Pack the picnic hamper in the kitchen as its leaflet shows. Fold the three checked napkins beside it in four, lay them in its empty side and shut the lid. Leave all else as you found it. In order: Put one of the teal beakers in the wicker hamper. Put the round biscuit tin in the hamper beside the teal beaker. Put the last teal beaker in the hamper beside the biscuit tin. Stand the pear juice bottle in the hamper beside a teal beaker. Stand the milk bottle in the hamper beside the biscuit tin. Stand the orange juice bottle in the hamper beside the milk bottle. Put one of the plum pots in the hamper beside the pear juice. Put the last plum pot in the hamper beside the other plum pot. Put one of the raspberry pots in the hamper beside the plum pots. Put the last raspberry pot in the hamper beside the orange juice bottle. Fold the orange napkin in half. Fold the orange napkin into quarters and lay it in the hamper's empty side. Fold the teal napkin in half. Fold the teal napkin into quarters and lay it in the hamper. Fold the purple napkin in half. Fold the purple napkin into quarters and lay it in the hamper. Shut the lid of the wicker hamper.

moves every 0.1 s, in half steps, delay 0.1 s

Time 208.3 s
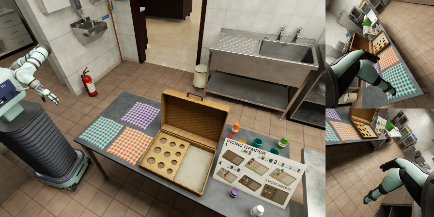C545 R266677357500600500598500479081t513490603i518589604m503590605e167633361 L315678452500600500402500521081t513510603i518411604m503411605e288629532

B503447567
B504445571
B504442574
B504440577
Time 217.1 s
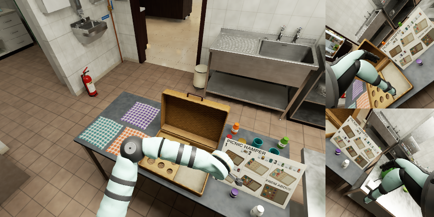C545 R634678265500600500546500589081t513490603i518589604m503590605e608633172 L556678337500600500454500411081t513510603i518411604m503411605e471629330

R481500518507504512500
R470504532514506524500
R460506545520510535500
R451506555524516545500
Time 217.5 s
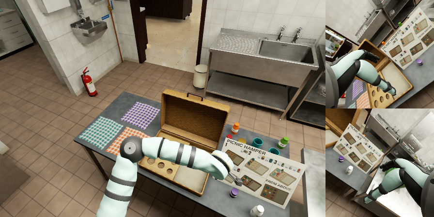C545 R629679271487599508550500587081t513490603i518589604m503590605e610635173 L555678337500600500454500411081t513510603i518411604m503411605e471629330

R441504563526520561500
R433498572529524574500
R429490578528530585500
R430480579525536601500
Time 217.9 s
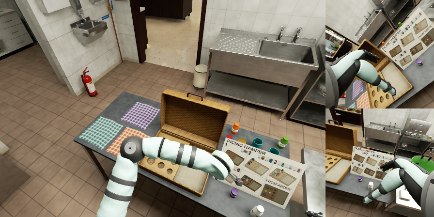C545 R615679286445577532561511578081t513490603i518589604m503590605e616640179 L556678337500600500454500411081t513510603i518411604m503411605e471629330

R436472580520540615500
R449470580515542627500e536558548
R466470576507544639500
R488478571498546651500
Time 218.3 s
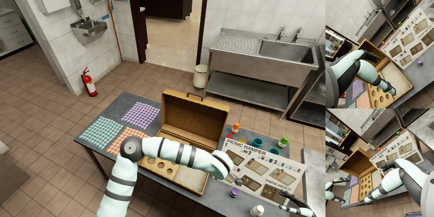C545 R602671305420506560552558563081t513490603i518589604m503590605e624649189 L556678337500600500454500411081t513510603i518411604m503411605e471629330

R506494567492546658500
R521516561485546666500
R528542554479544668500
R530566543475544669500e504588543
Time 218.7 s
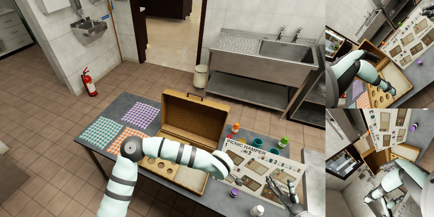C545 R607671321484446582474583550081t513490603i518589604m503590605e629666199 L556678337500600500454500411081t513510603i518411604m503411605e471629330

R525582531475546667500e497580541
R517586517476550658500e492572538
R504586502474552649500e490562532
R489586486472554638500e489554527
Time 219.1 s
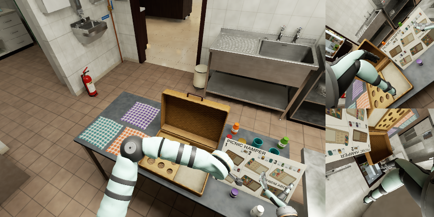C545 R615688327555485582423529557081t513490603i518589604m503590605e629684208 L556678337500600500454500411081t513510603i518411604m503411605e471629330

R476584476472554625500e487548526
R462580469471552611500e484544525
R451572462471550598500e483542524
R446560459471546585500e484538521
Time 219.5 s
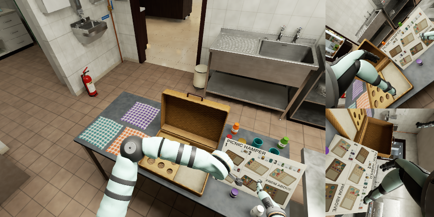C545 R609712320556569546458475587081t513490603i518589604m503590605e626695214 L556678337500600500454500411081t513510603i518411604m503411605e471629330

R445550457471542572500e485534520
R447538460471538559500e485530520
R453528464475532549500e485526517
R458520467477526539500e487522513
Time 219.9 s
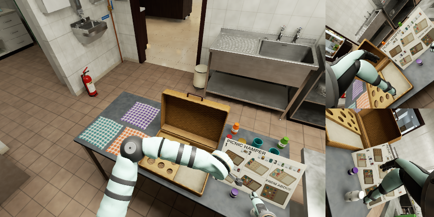C545 R596724310521597516500484599081t513490603i518589604m503590605e622703217 L556678337500600500454500411081t513510603i518411604m503411605e471629330

R466514471481522528500e489518512
R475508479485516520500e492512509
R482504487490510513500e495508509
R488500492495506507500e497504505
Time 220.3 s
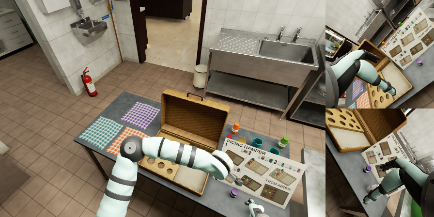C545 R590728304502600502516498599081t513490603i518589604m503590605e620707219 L556678337500600500454500411081t513510603i518411604m503411605e471629330

hold
hold
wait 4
R496494498
hold
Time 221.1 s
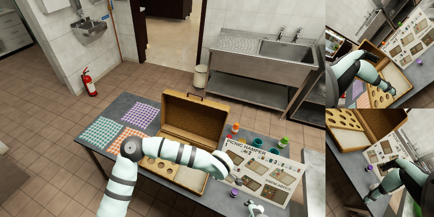C545 R589728304500600500518500598081t513490603i518589604m503590605e620708220 L556678337500600500454500411081t513510603i518411604m503411605e471629330

hold
hold
L496500498
L493508498498504501500
L490522498496508501500e494532518
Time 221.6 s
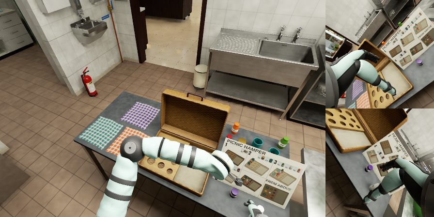C545 R589727304500600500518500598081t513490603i518589604m503590605e620708220 L556678337500600500454500411081t513510603i518411604m503411605e471629330

L487536497493514503500e490554529
L482548497490518503500e482572535
L475556497490520500500e470582537
L468564498489522499500e460600537
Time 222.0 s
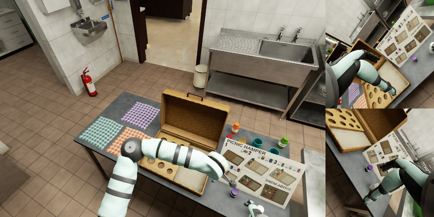C545 R589727304500600500518500598081t513490603i518589604m503590605e620708220 L553686336497600495445494416081t513510603i518411604m503411605e468639336

L462566500489522496500e451614532
R496496498 L453566505492520493500e444624522
L444566510495518494500e434626510
L434564517497514493500e425626496
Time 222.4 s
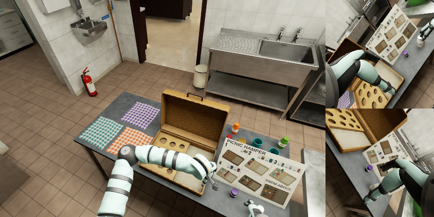C545 R589727304500600500518500598081t513490603i518589604m503590605e620708220 L546701337499599488432490427081t513510603i518411604m503411605e457663342

L427560521501508492500e421620482
L419560524505504493500e416610470
L414554523507500497500e419596460
L414548521508498501500e425580455
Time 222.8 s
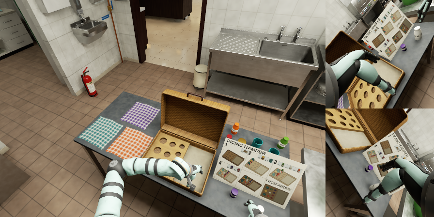C545 R588727304500600500518500598081t513490603i518589604m503590605e620708220 L530715342504599488426495432081t513510603i518411604m503411605e439689339

L418542520511496504500e434564453
L426534516511496504500e442550454
L436526510509496505500e453536461
L451518506508496507500e466522471
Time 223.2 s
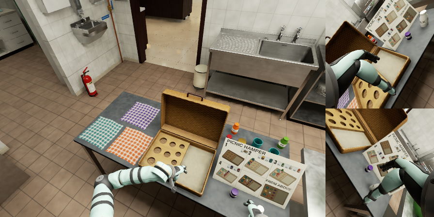C545 R588727304500600500518500598081t513490603i518589604m503590605e620708220 L512724347503600496428500431081t513510603i518411604m503411605e423704328

L468512502e479514481
L487504500503498503500
hold
L500496497
